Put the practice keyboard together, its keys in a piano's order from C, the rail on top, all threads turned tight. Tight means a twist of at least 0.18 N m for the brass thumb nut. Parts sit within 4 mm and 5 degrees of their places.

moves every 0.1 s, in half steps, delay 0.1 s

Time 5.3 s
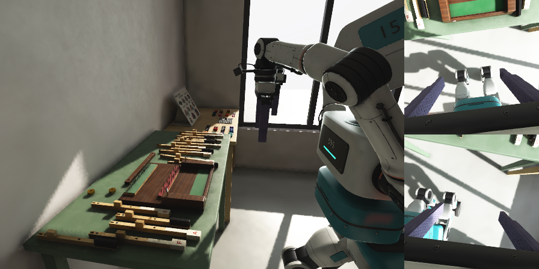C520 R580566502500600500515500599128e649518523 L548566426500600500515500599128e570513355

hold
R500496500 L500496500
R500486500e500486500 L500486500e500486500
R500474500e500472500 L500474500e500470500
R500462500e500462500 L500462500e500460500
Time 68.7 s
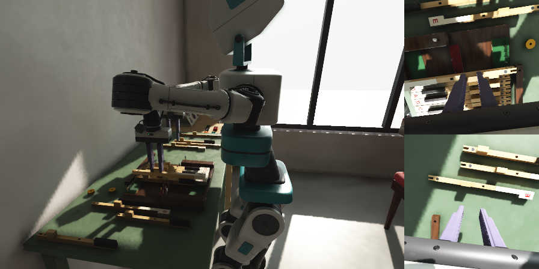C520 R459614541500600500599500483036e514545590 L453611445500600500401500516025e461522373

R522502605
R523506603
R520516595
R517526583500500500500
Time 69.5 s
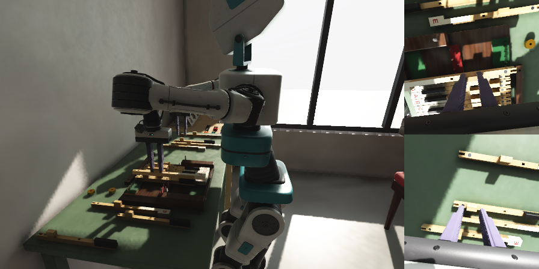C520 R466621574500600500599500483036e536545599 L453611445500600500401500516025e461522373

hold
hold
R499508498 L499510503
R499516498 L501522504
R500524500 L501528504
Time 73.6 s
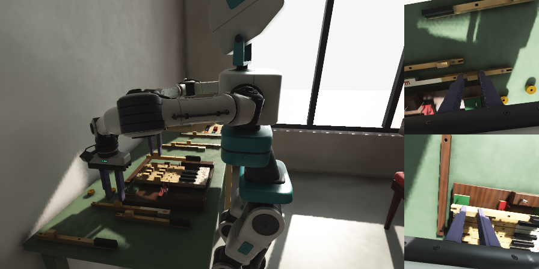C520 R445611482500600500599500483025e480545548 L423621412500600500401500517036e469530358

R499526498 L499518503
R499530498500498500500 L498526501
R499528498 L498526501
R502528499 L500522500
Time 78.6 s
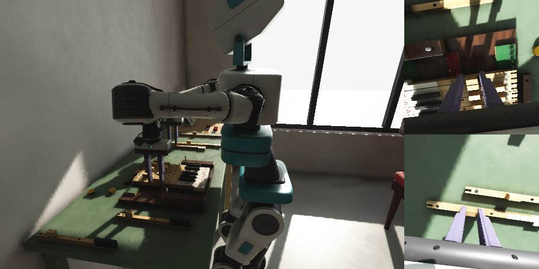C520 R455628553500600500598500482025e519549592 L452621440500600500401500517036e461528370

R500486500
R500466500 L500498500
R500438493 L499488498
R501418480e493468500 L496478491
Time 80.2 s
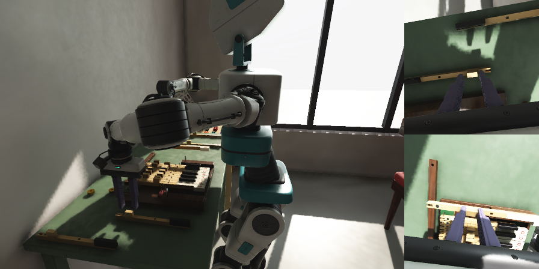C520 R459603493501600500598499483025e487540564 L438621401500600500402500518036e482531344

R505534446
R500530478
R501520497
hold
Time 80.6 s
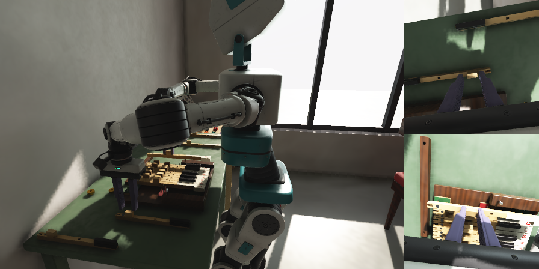C520 R460610483501600500598499483025e482543554 L437621400500600500402500518036e482531344

R500500500
hold
L500502500
R499512498 L498508501
R499524496501498502500 L498516501
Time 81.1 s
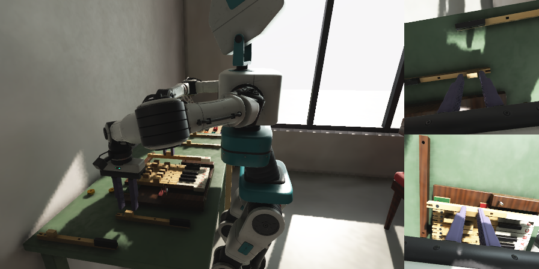C520 R460611483500600500598499483025e482544555 L437621401500600500402500518036e482531344

R499530496 L498524501
R499530498500500500500 L499528503
R500528500 L499522503
R500526500 L500514500500500500479
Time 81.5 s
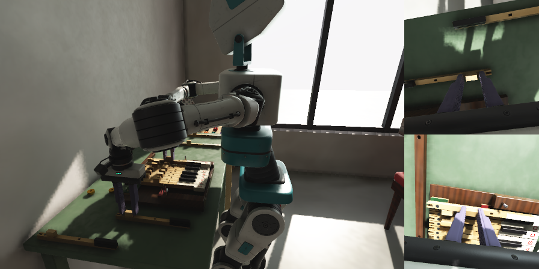C520 R459618482500600500599500483025e482547553 L437627401500600500402500518036e480532345

R500520500
R500512500500500500511
hold
hold
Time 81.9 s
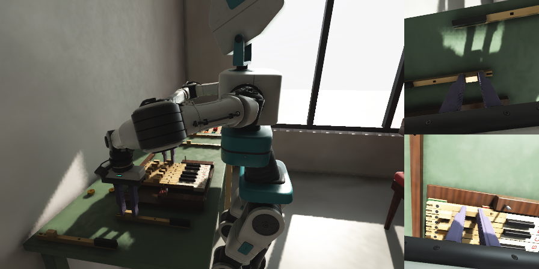C520 R459621482500600500599500483025e483549553 L437628401500600500402500518025e480533346

hold
hold
L500500500
L500498500
L500488500
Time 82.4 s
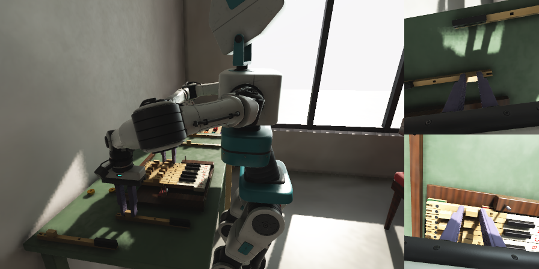C520 R459621482500600500599500483036e483549553 L437628401500600500402500518025e480533346

R500498500 L500474500
R500486500 L499450503
R502472506 L501430509
R507466536498500501500 L501422531e494470509
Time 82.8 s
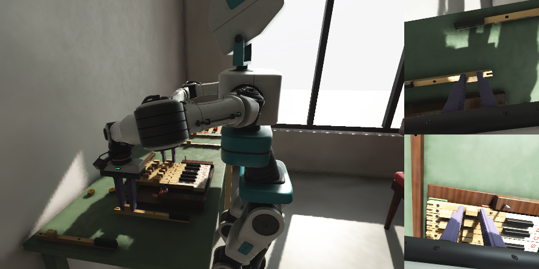C520 R459619482500600500599500483036e483548553 L437620401499600500402499518025e481531345

R515470569496500501500 L502428557e474466527
R520482592496500501500 L501448581499498498500e456466546
R523494603496500501500 L502470593e448472556
R525500606494500499500 L502488597e445480565
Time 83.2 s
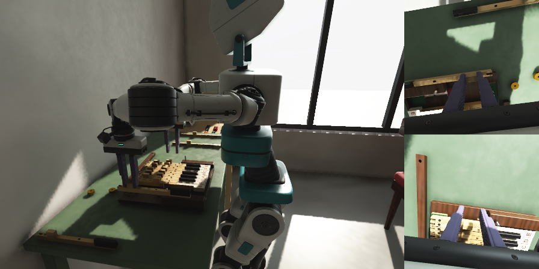C520 R463614498499600497599501483036e490545567 L437606415500600499402500517025e477525350

R526500608494500499500 L502498600e447486572
R526500608496500501500 L502510593e453492570
R523500607496502501500 L500518579e461498564
R523502607496502501500 L500522550
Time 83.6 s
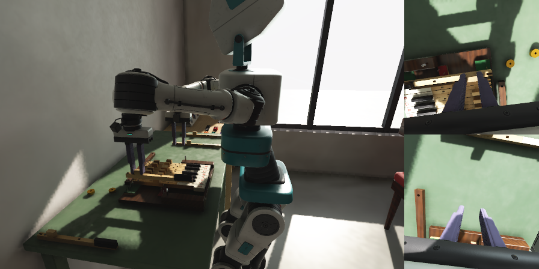C520 R469614521498600493599501483036e509545587 L438607435500600499401500517025e465521366

R524502609497500499500 L503522522
R525500606494500499500 L500514507
R524502604
R522514601496500501500
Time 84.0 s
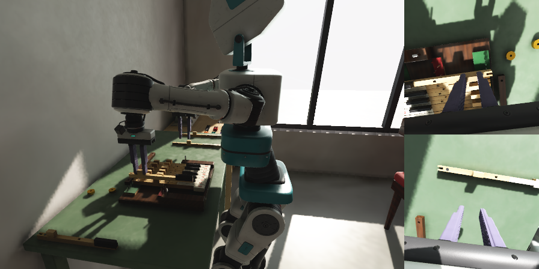C520 R474614545498599488598500482036e532543598 L438611440500600500401500517025e461522372

R519524590
R513530559
R505530526500500500500
R502518506
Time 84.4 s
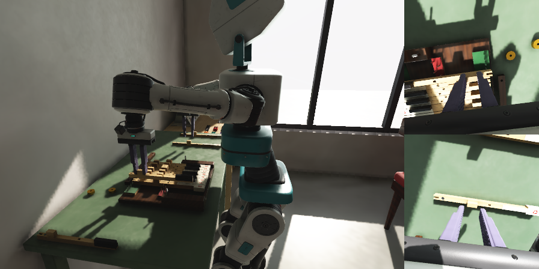C520 R478619561497599486598500483036e547543601 L438611440500600500401500517025e461522372

R501506502
hold
hold
R500508500 L501512502
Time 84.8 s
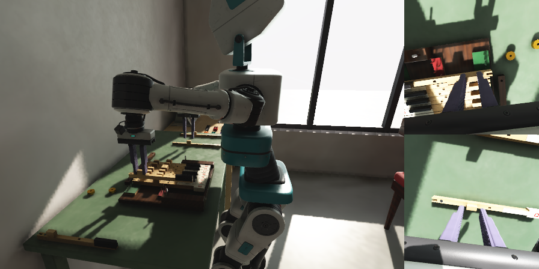C520 R478621561497599486598500483036e547543601 L438611440500600500401500517025e461522372

R498516501 L501524504
R498526501 L499530503
R499528498 L501528502
R501522497 L502528499
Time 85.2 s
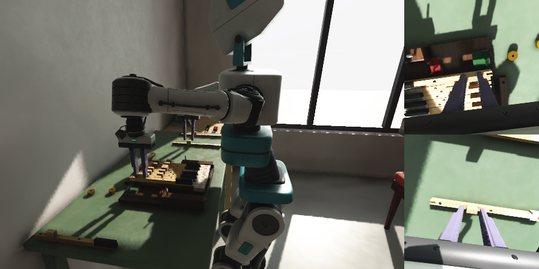C520 R478625561498599486598500483036e547544600 L438616441500600500402500517025e460524373

R500514500500500500479 L500526500
L500520500
L500512500500500500511
R500500500
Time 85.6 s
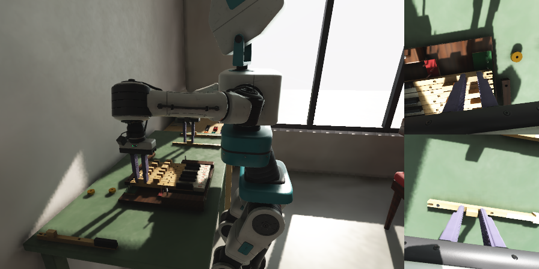C520 R478628561498599486598500483032e546545600 L438621441500600500402500517025e460527374

hold
hold
R500498500
R500486500
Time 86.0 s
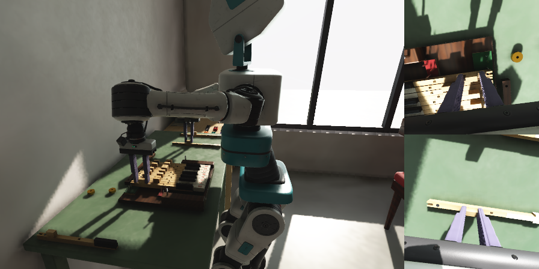C520 R478628561498599486598500483025e546545600 L438621441500600500401500517036e460527374

R500470500 L500498500
R498444494 L500486500
R497424481 L499468498
R491424451e473484499 L491446489
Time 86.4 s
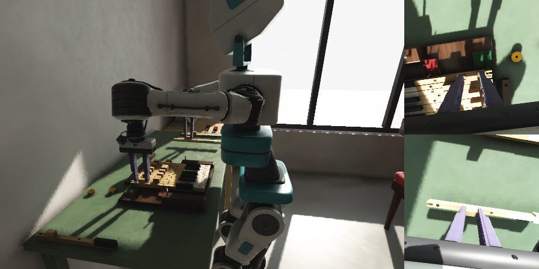C520 R477619560497599486598500483025e547543600 L438619441500600500401500517036e460527374

R484438422e445486493 L479432476
R480456405 L457446449
R478472399 L440472427
R479486396 L433490417
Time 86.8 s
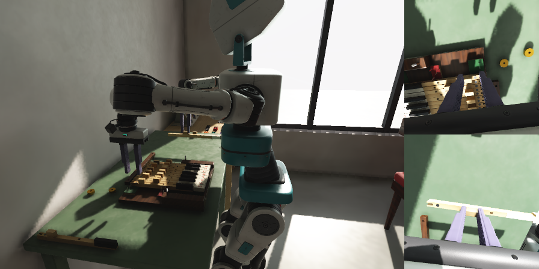C520 R474606543498599487598500483025e537541599 L431607433500600500402500517036e463522369

R480492393 L430498417500498500500e517504472
R480496393 L430500417
R478500395 L430500417
R478500395e412502441 L430500417
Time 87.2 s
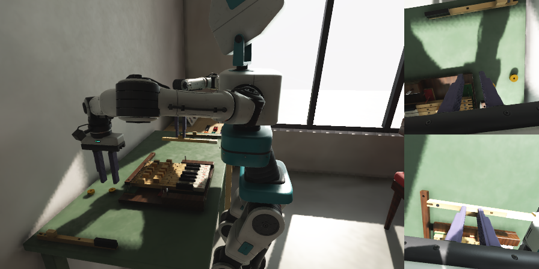C520 R469605520498599487598500483025e517542592 L416606415501600500401500516036e467524362

R478500395e415494434 L430502417
R480500393e420496426 L431504418
R480500393 L431508418
R477498393 L430512420
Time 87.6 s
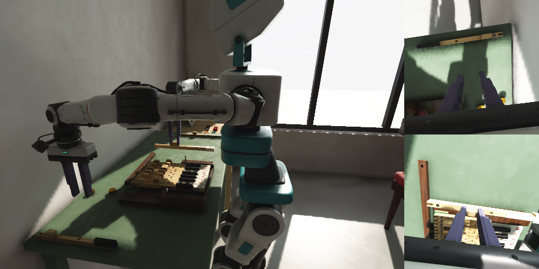C520 R464605497498599487598500483025e497542577 L401607397501600501401501516036e466527362

R480502393 L435528421
R480500393 L444546434
R478500395 L458560451
R478498395 L475554473
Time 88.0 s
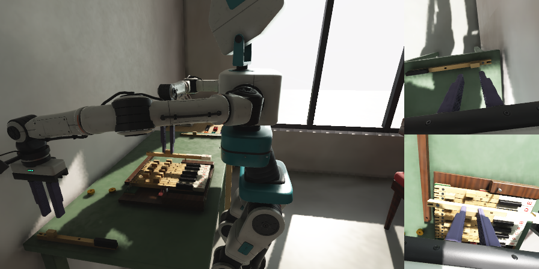C520 R459605473498599487598500483025e483542557 L388614381501600501401501516036e461534369

R478498395 L490540492
R480498393 L497520499
R479500396
R480506401
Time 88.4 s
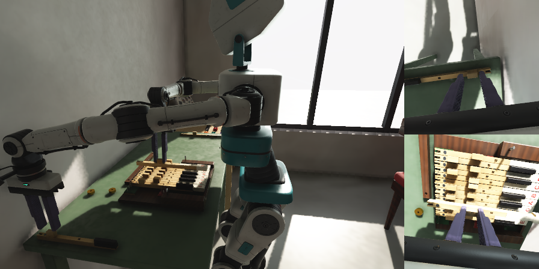C520 R455605450498599487598499483025e477542534 L386621379500600500401500516036e459539373

R480514412 L501500502500498500500
R487522444
R493524476 L500500500
R497518495
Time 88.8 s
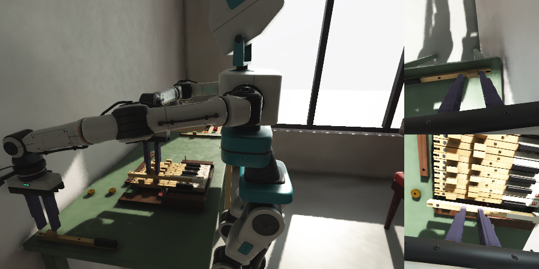C520 R452609434498599487598500483025e476542515 L386621379500600500401500516036e459539373

hold
hold
hold
R499512503 L499508503
R499524503502498499500 L498518504
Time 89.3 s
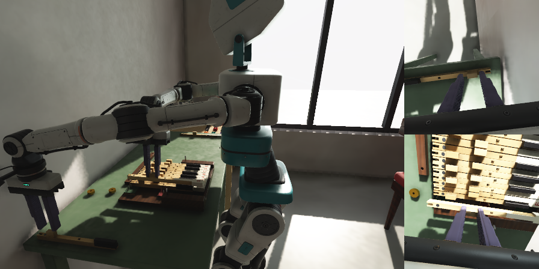C520 R451610434498599486598500483025e476544515 L386621379500600500401500516036e459539373

R499530503 L498526504
R500530500 L498528501
R500530500 L500522500
R500526500 L500514500500502500479
